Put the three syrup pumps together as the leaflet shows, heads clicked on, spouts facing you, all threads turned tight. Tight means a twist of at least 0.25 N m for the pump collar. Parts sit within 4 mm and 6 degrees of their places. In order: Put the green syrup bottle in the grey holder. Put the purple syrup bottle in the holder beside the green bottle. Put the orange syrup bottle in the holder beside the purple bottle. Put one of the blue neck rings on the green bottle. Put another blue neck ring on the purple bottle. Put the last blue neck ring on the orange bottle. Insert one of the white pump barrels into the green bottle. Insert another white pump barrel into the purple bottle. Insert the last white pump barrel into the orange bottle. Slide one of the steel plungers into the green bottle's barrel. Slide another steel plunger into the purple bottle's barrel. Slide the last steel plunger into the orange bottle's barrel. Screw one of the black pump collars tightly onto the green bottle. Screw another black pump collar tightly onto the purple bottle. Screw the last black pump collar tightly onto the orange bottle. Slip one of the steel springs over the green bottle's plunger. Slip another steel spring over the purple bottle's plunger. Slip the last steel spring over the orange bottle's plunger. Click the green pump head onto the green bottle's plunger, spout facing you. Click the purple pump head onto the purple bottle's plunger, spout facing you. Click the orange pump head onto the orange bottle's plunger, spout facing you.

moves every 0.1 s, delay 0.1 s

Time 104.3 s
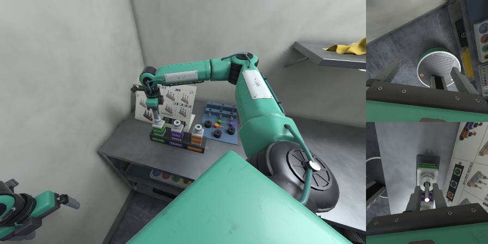C545 R463609374500600500502500600026e556544370 L393629266500600500577500563110e355593183 E460544

R503470500
R512477504
R524486509
R542496515
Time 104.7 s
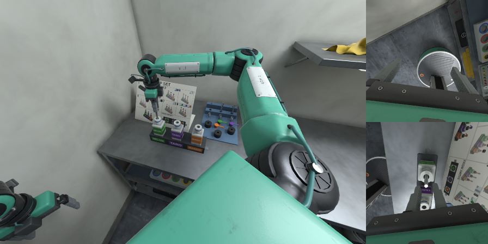C545 R465598375500600501502499600026e559540370 L393629266500600501577500564110e355593183 E460544

R554502520
R561507523e549510487
R562510523500499500500e548510484
R561512523e546513482
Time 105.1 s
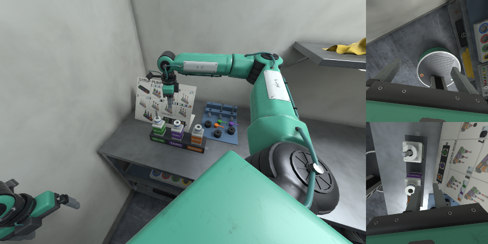C545 R485598383500600500503500600026e577544365 L393629266500600501577500564110e355593183 E460544

R561512524e543512480
R559513526
R557514527
R557516529
